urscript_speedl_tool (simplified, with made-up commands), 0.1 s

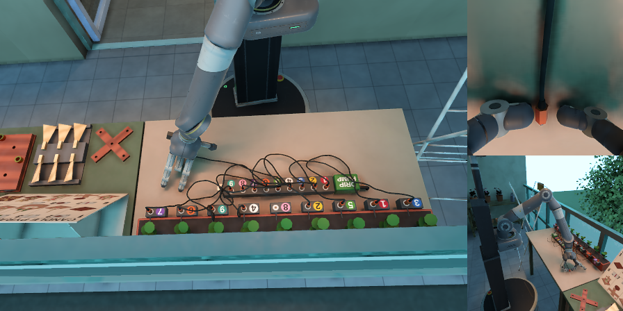R -259 1004 463, -34 94 3, -18 -3 -98, 22, tips 0 -24 157, 30 125 157, 0 22 160, -30 124 157. Base. Camera 1009, -6 91 41, 100 7 0

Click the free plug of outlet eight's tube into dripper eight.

speedl(in_tool([0.000, 0.000, 0.000, 0.00, 0.00, 0.00]), a=5)
rq_move(217)
set_thumb([0.000, 0.000, 0.000])
set_index([0.000, 0.000, 0.009])
set_middle([0.000, 0.000, 0.000])
set_ring([0.000, 0.000, 0.000])
set_base([0.000, 0.000, 0.00])
